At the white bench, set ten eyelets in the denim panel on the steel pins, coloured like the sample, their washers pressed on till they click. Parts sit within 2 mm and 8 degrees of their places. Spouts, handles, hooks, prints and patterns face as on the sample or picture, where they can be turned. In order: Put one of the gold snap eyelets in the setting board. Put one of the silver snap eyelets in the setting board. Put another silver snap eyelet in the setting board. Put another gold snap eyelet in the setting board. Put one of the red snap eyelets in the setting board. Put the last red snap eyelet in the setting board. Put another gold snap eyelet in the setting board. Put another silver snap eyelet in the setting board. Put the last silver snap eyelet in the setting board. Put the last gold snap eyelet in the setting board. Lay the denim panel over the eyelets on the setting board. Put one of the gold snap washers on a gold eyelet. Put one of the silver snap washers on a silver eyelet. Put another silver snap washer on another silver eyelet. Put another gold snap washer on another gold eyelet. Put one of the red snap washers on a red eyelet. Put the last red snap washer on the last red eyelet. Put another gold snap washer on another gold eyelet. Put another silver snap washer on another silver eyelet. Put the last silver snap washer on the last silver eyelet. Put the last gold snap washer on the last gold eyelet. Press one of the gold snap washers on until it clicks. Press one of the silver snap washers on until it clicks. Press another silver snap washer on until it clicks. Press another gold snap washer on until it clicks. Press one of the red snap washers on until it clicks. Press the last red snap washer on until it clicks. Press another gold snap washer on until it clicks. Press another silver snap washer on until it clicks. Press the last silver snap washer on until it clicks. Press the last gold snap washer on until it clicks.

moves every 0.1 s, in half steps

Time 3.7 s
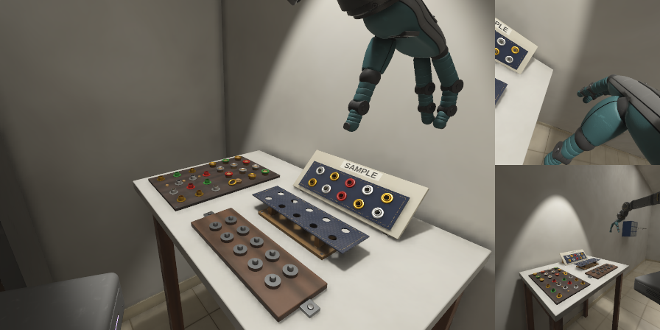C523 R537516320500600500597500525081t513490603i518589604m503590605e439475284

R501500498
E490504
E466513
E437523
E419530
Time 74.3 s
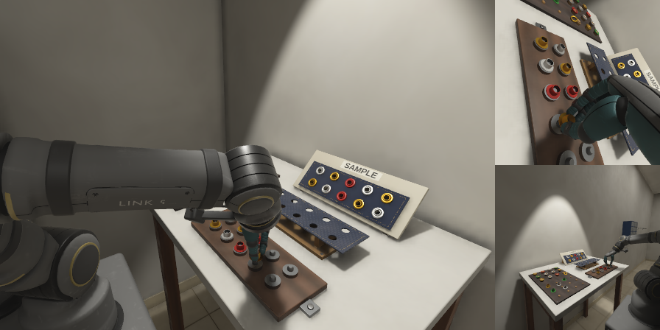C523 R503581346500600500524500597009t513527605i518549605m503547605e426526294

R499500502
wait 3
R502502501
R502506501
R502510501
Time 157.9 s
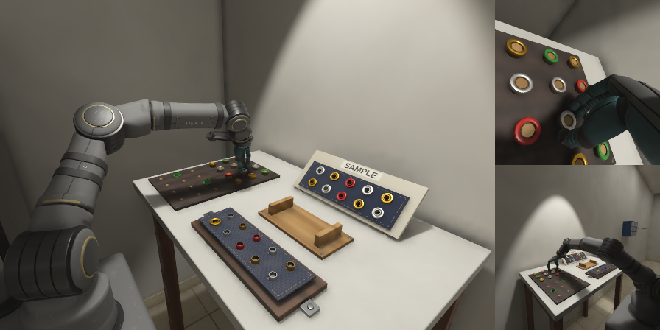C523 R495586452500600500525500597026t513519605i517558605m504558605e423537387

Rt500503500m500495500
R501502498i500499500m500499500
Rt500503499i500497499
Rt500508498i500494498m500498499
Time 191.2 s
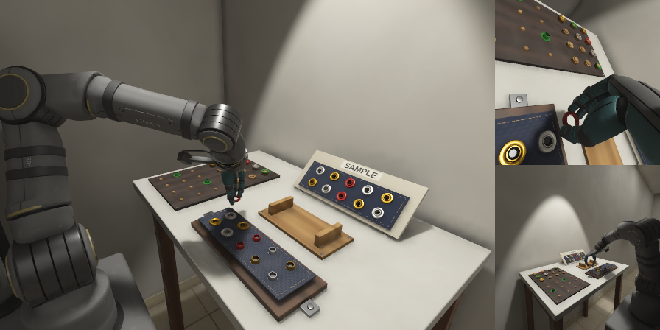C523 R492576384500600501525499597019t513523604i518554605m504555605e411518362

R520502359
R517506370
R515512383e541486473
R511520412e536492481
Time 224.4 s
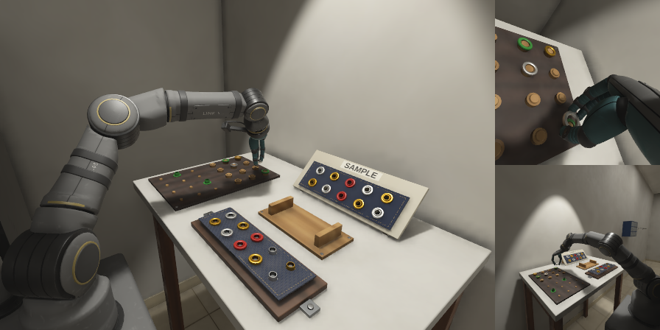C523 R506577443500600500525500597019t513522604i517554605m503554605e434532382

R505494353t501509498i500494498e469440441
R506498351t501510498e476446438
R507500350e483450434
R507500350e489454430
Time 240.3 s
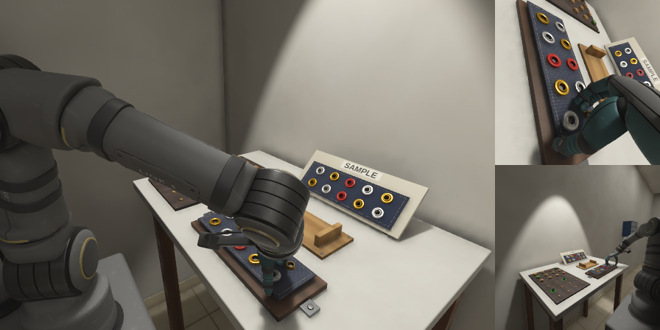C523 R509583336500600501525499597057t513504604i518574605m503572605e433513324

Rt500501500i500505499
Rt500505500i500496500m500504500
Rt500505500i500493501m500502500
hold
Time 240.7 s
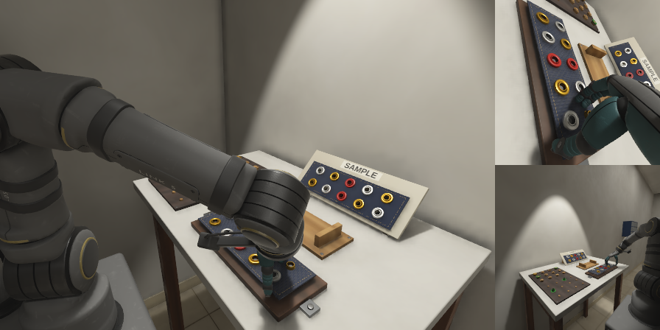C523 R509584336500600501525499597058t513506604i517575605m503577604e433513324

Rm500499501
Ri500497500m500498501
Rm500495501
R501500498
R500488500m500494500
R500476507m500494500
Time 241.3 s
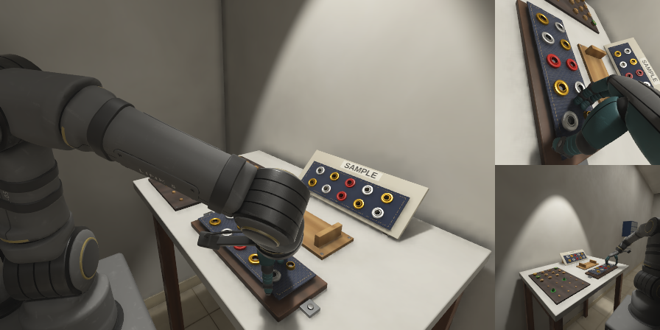C523 R509583336500600501525499597053t513507604i517572605m503573605e433513324

R496466539
R492464573m500499500
R486474608m500501500e482496618
R483484633
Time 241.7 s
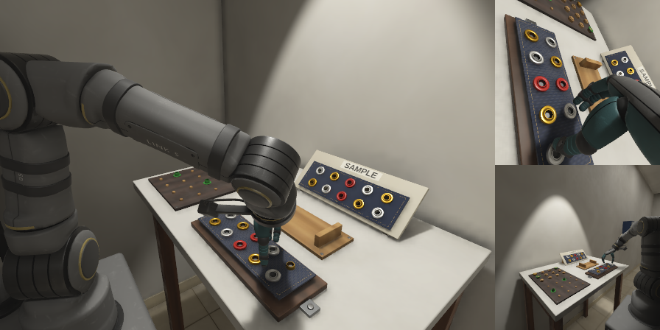C523 R507578348500600500525500597052t513507604i517572605m503571605e431512337

R481492646500498500500i500501500
R480496648
R480500648
R480500648
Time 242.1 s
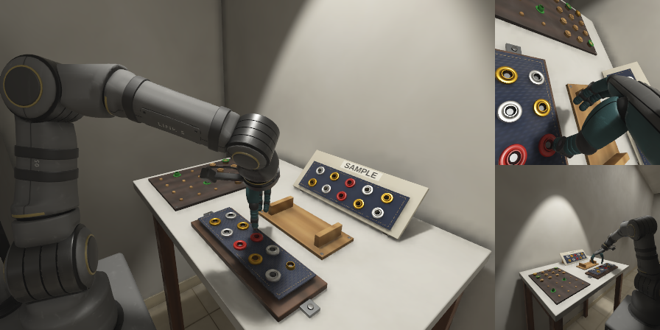C523 R504577371500600500524500597053t513507604i517572605m503572605e426514353

R480502651
R480500651
R480500651
R480500651
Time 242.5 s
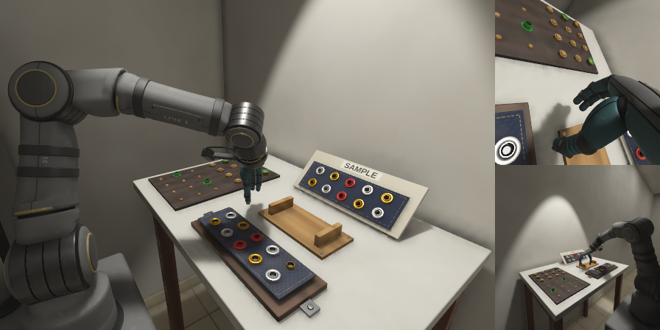C523 R501577396500600499524500597053t513507604i517572605m503572605e421516361

R480502651
R481502649
R481500649e498534558
R480500648e500540564
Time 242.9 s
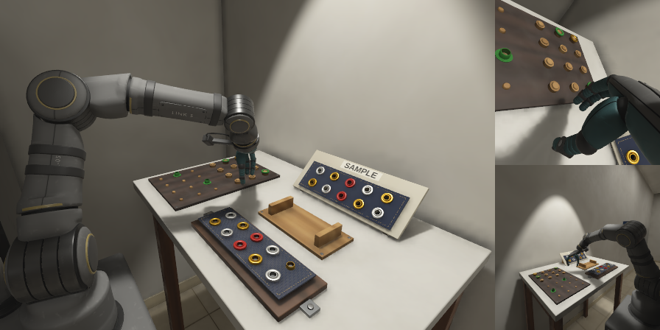C523 R497577420500600499524500597053t513507604i517572605m503572605e421520369

R480500651e504548567
R481502649e512552565
R481500649e518556564
R481500649e526560563
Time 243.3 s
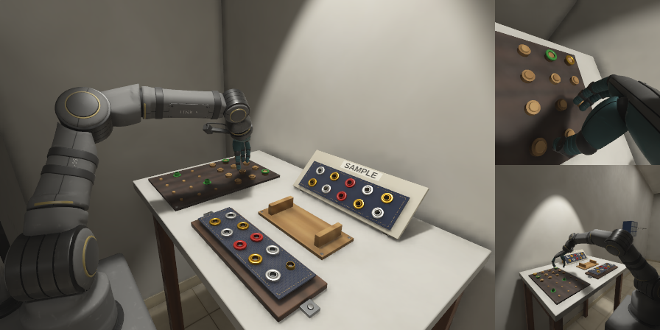C523 R494577444500600499524501597053t513507604i517572605m503572605e422529380

R481500649e536566560
R483502648e551574556
R483506643
R483510633
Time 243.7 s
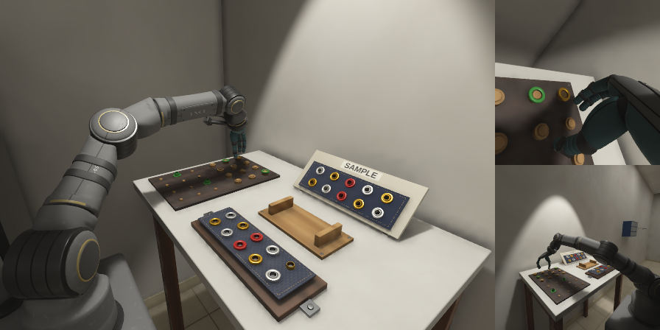C523 R491578469500600499524501597053t513507604i517572605m503572605e429540389

R487520604
R491528570500500500500
R496522536
R499512514
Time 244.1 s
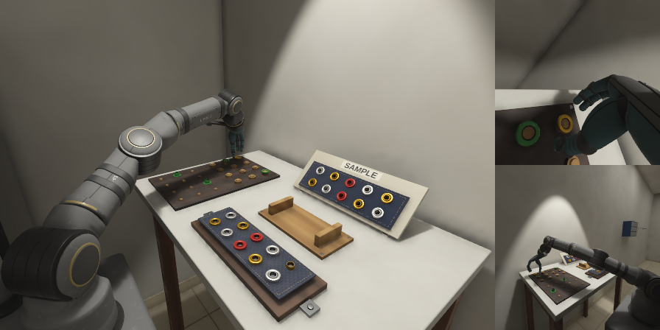C523 R489582480500600499524501597053t513507604i517572605m503572605e440551393

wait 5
R502498497
hold
R502498497
hold
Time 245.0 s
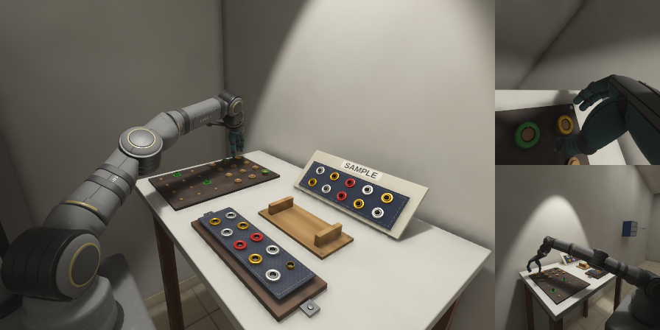C523 R489582480500600499524501597053t513507604i517572605m503572605e440551393

hold
R507508497t500507500i500494500m500494500
R510518497503500500500t500512500i500488500m500489500
R510526497t500513500i500487500m500488500
R507524497t500511500i500488500m500488500
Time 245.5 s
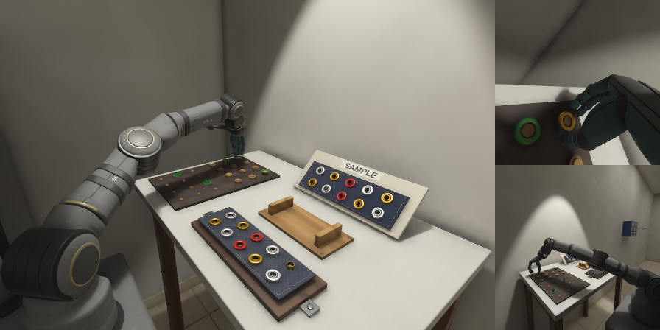C523 R490585480500600500524500597030t513518604i517561605m503561605e439551393

Rt500509500i500491500m500495500
Rt500502500i500496500m500495500
Rt500498500i501500500m500499500
Rt501502499i500497499m500498499
Rt501507498i500495498m500498499
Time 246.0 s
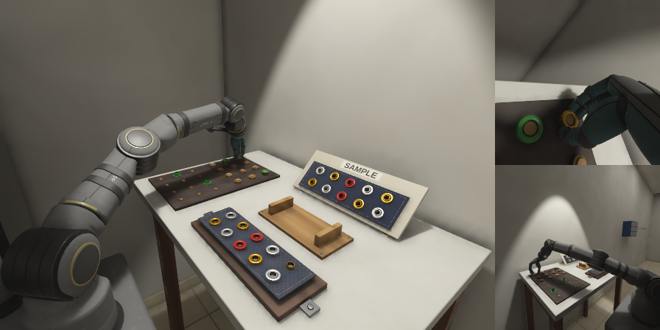C523 R490586480500600500524500597022t513521604i518556605m503555605e438551394

Rt501508498
R501492498t500508499i500494499m500497500
R502482497m500497499
R503464490
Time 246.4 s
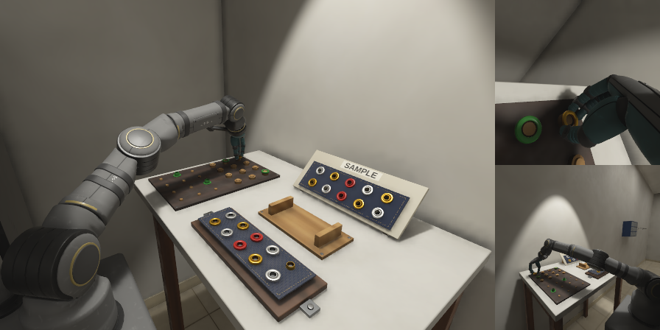C523 R491585480500600500524500597020t513523604i518555605m503554605e439551393

R506452475t500508498i499493499m500496499
R512448442
R519456408e443434476
R524470377e433424467
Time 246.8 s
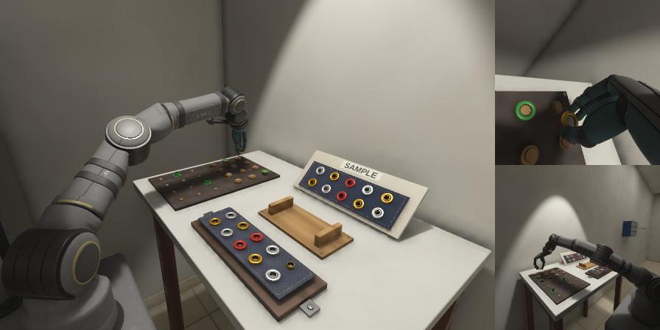C523 R493577471500600501524499597019t513522604i518554606m503554605e435544391

R526484361e439426458
R528494355e452430451
R527498352e464436447
R527500352e475440445
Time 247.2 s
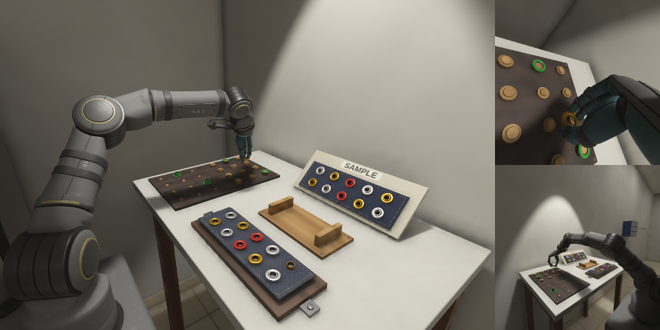C523 R497576448501600501524499597019t513522604i518554606m503554605e426533384

R529500353e485446445
R529500353e493450445
R529502353e498456444
R528500355e503460445
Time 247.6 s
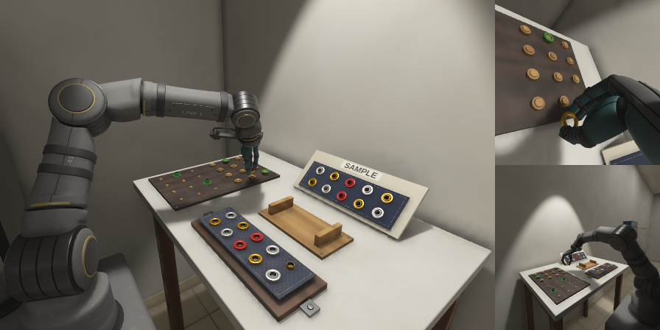C523 R501576425501600501524499597019t513522604i518554606m503554605e424524375

R528500355e507466446
R528500355e511470447
R530500356e516474450
R530500356e519476452
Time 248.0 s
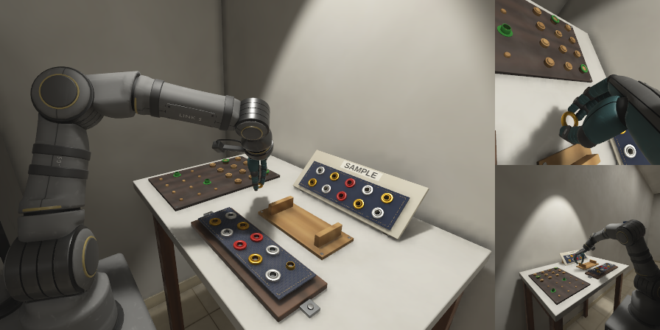C523 R506576402500600501524499597019t513522604i518554606m503554605e425519366

R530500356e524480456
R528500355
R528500355
R527500357
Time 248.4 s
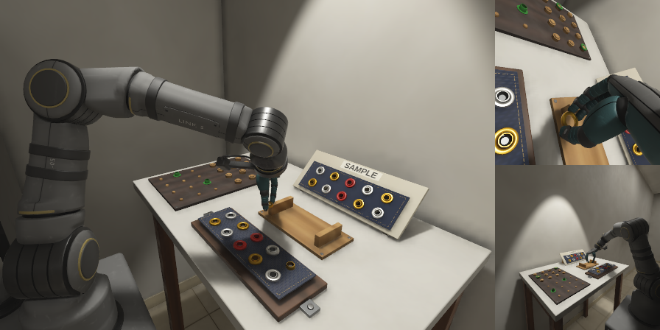C523 R510576378500600501524499597019t513522604i518554606m503554605e430515358

R528500358e542494462
R528502358e550500472
R528504358e559508483
R526508368e563514491
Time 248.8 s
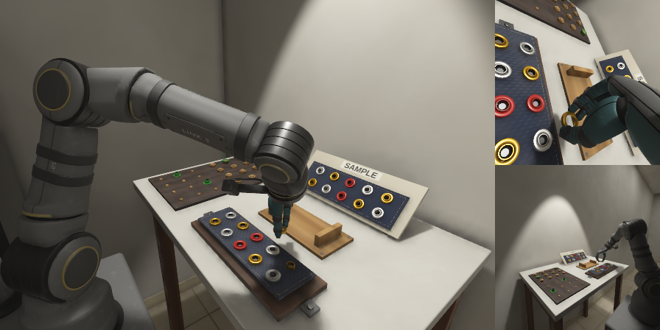C523 R515577355500600501524499597019t513522604i518554606m503554605e437515352

R524514384
R518522417
R512528449
R505522476
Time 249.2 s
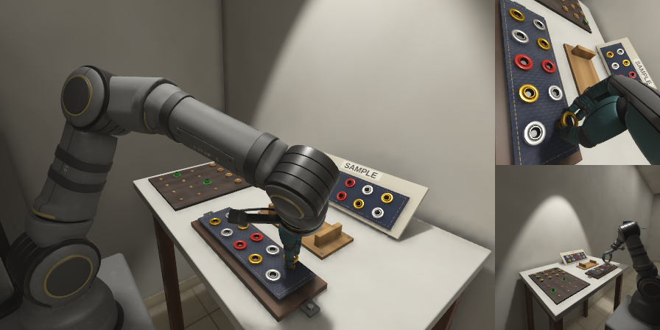C523 R517580342500600501524499597019t513522604i518554606m503554605e446518352

hold
hold
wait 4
R500502503
hold
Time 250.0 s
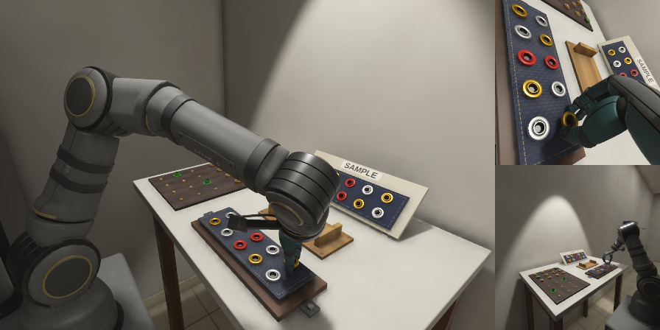C523 R517581342500600500524499597019t513522604i518554606m503554605e447518352

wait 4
R502500501
R502504501
R502508501
R502512501
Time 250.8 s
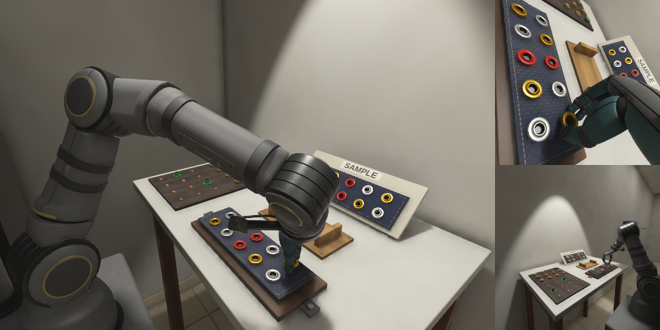C523 R517582342500600501524499597019t513522604i518554606m503554605e447518352

R500512500
hold
hold
hold
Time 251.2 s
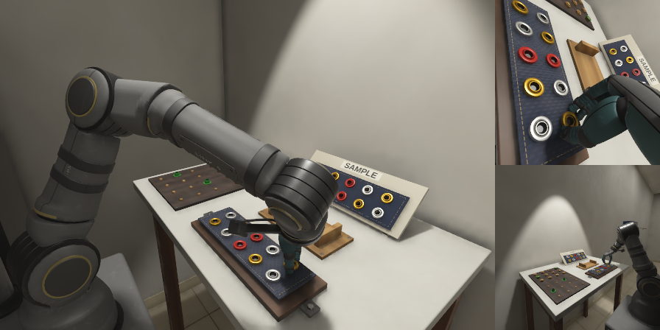C523 R517583342501600501524499597019t513522604i517554606m503554605e447518352

hold
Rt500507498i500495498
Rt500502500i500498500m500499500
Rt500499500i500501500m500501500
Rt500499500i500502500m500502500
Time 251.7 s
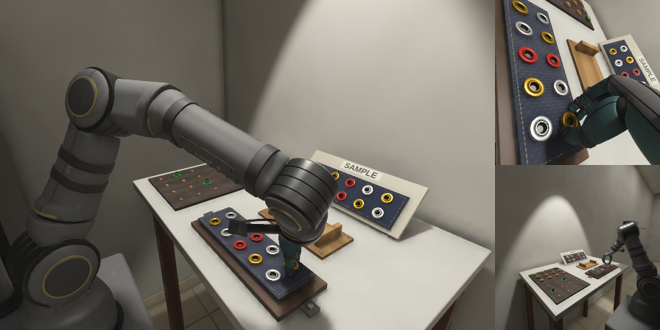C523 R517583342501600501524499597021t512521604i517554606m503554605e447518352

Rt500498500i500503500m500502500
Rt500498500i500503500m500503500
Rt500494500i500508500m500506500
Rt500492500i500509500m500506500
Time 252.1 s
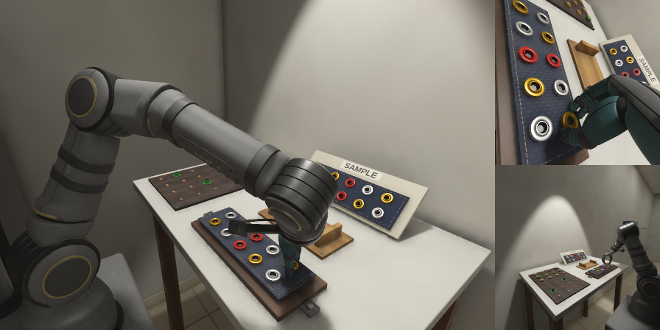C523 R517583342501600501524499597026t512520604i518557605m503558605e447518352

Rt501492500i500509500m500505500
Rt501494500
Rt501496500
Rm501502500
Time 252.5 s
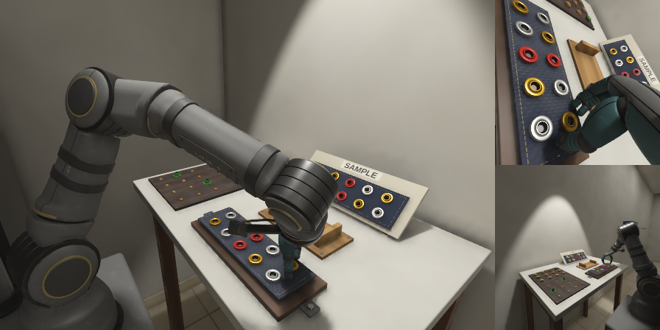C523 R517583342501600501524499597040t513512604i518565605m503562605e447518352

R502500501t500503500i501500500m501500500
R499488502499502502500t501517498i500491499m500495499
R495476506t502531492i499481496m500490497
R479466519500504500500t504540482i499473491m500486495e458482490
R463466535t499489502i500506501m500505501e429470471
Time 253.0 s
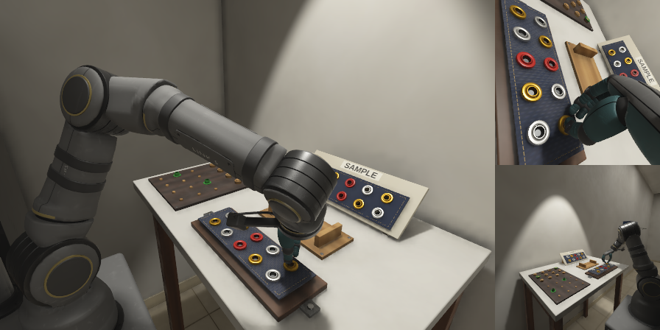C523 R516580343500600500525500597000t515540598i517548602m504553602e445517351

R449474547500504500500e417470475
R439486554500504503500e419484510
R432494560500504503500
R425496569499504502500e430528605
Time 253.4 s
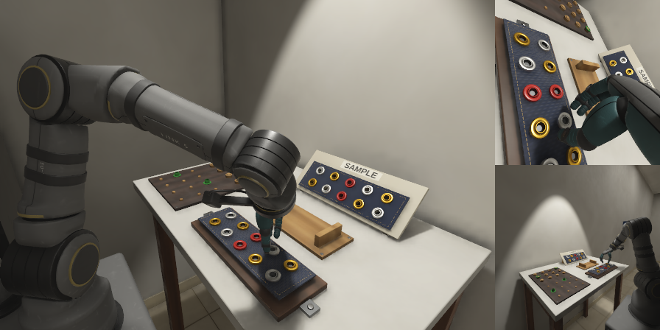C523 R507578351499600500528500596033t513517604i517562605m504562605e432514352

R413494580500504500500e414544623
R403496590500506500500
R395498595500506500500
R400502591500506500500
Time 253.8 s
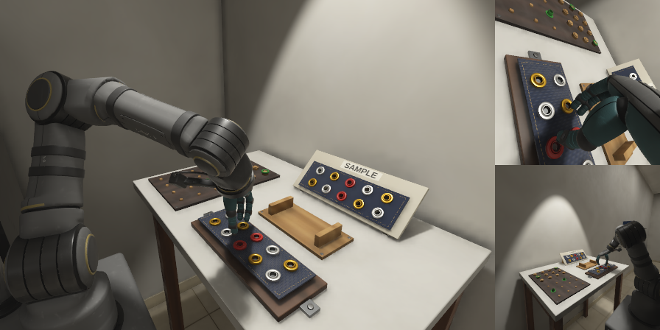C523 R492577364500600499531501595035t513516604i517562605m504563605e417522371

R419512572
R444518551502504501500
R470516528
hold
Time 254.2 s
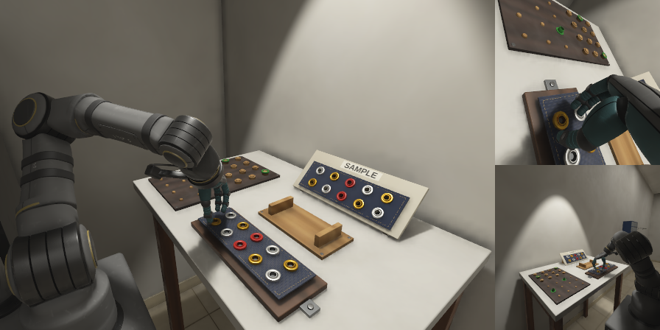C523 R481579374500600499533500594035t513516604i517562605m504563605e403531378

hold
hold
Rt500502500i500499500
Rt501512500i500489500m500489500
hold
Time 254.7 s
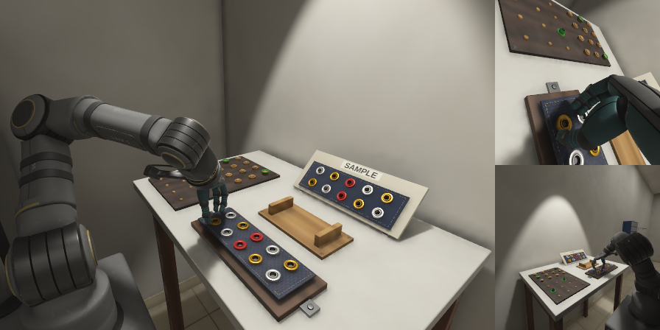C523 R481580375500600500533500594029t513519605i517560605m504561605e403531378

hold
Rm500496500
Rt500501500
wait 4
R501508498
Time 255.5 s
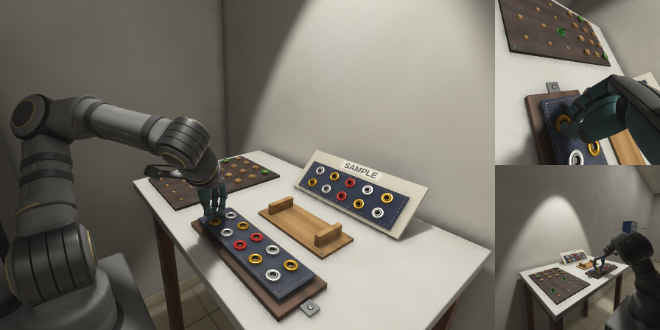C523 R481580375500600500533500594012t514527604i517552605m504551605e403531378

R501516498
R501524498501498498500
R501526498
R501526498
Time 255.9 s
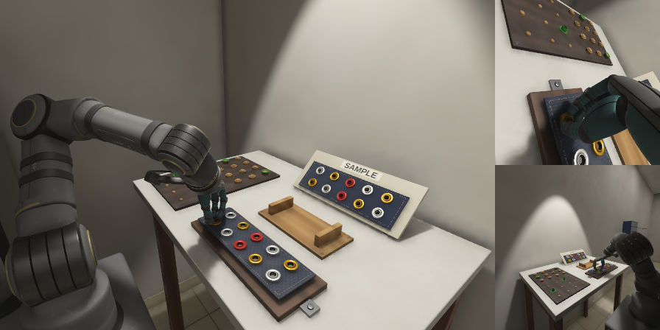C523 R481582375500600500533500595011t514527604i517551605m504551605e403531378

R501528498
Ri501500501m500501502
R502524497t499501500i501501502m500503503
R501504496t499502500m499505504
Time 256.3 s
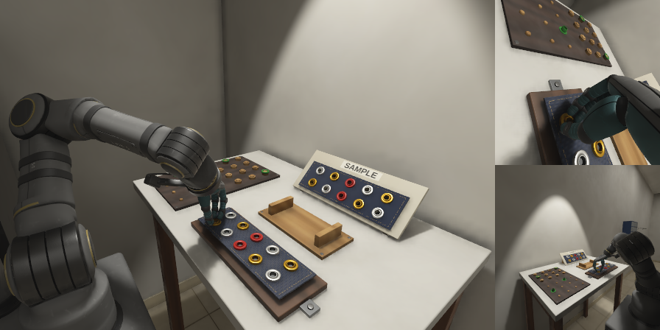C523 R481582375502600502532498595011t514526605i518550605m504549604e403531378

R502486497t499503500i501502503m499507504
R516478509t499503500i501504502m499508504
R534478522t500501500i501504501
R545486533t501499500i500500499m500500499
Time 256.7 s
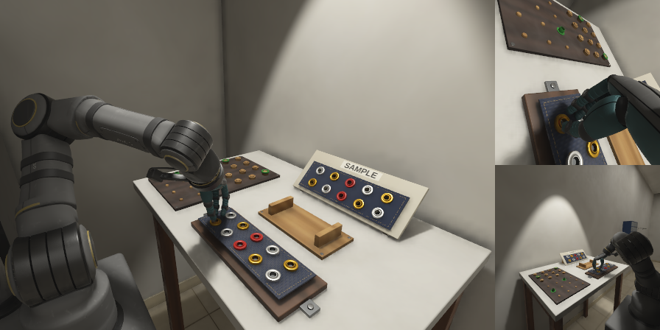C523 R483580376500600500532500595014t513529605i519553607m503557609e404531378

R548500532t501498500i499498498m501496497
R537510524m501495497
R521518512
R509522504m500498499
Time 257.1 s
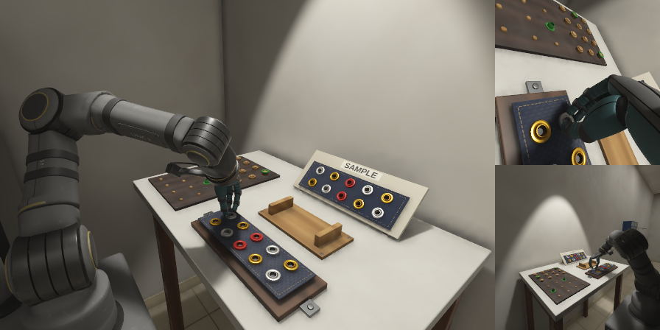C523 R489581380500600500532500595012t514528605i518551605m504552606e409528377

R502526501
R501526498
R501528498
R501528498i500502501m499500502
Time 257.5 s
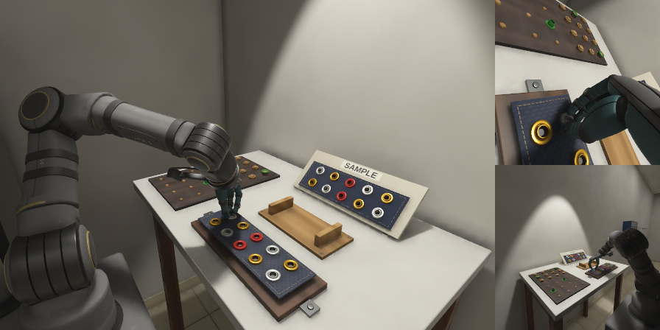C523 R489582381501600501532498595011t514527605i518550605m504550604e409528377

R501524496i501503501m499501502
R501506496t500502499i501505502m499503503
R500486490t500503499i501507503m499505504
R499478467t499503499i501507503m500506504
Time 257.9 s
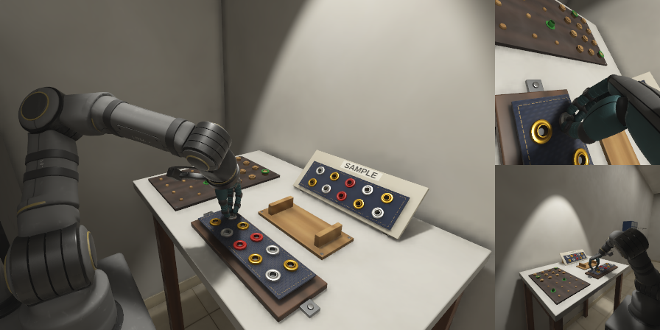C523 R489582380501600501532499595013t514528604i518554607m503552607e409528377

R497478439t500501500i501505502m500506503
R496484416t500499500i500498499m501500499
R495496410i499495498m501497497
R496500433499500502500m500496497
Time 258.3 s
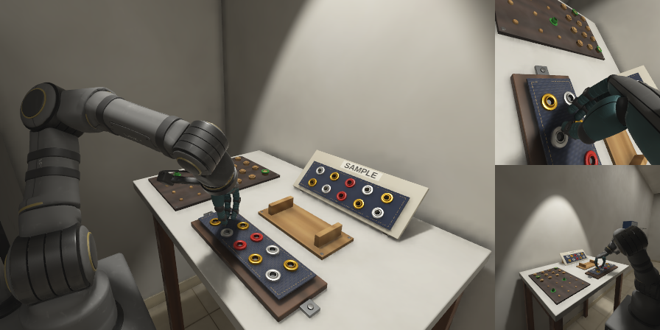C523 R488579368501600501533499595013t513528604i518553606m504553606e412526375

hold
Ri500499500
hold
hold
R500510500
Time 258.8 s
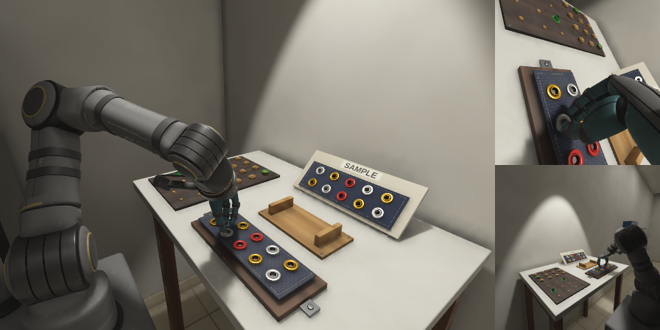C523 R488579365500600500533500595012t513528604i518551606m503552605e413525374

R500518500
R500526500500502500500
R503528500
R503528500
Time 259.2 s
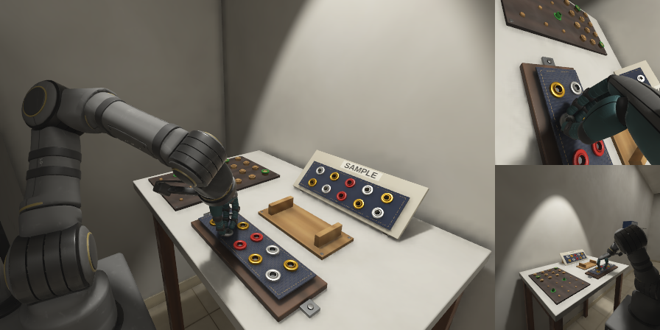C523 R488582365500600500533499594011t513528604i518551606m503551605e413525374

R501530498t500499501
R502530497i500501500m501500502
R502526497t500500501i500502500m501502503
R502508497t500501501i500503501m501503504
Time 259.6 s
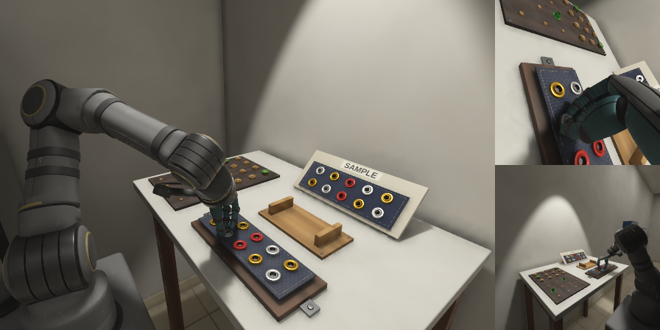C523 R488582365501600502533498594011t514527605i518550604m504550604e413524374

R504488498t499502501i499505502m501505505
R516480509t499502500m500506505
R532478521t499500499i500499500m499501500
R544486532m499499496
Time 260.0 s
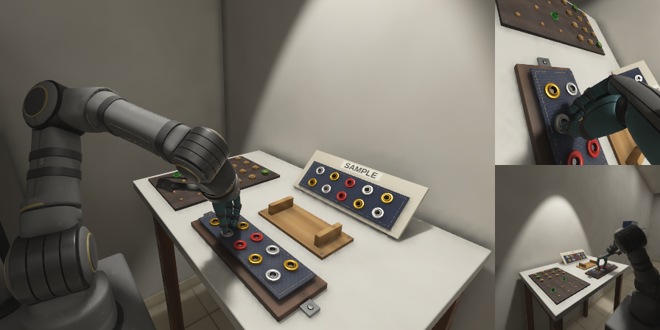C523 R490580366500600500533500594013t513528605i517554606m504554608e414525374

R548498532
R535510523m500499499
R521518512
R508522506
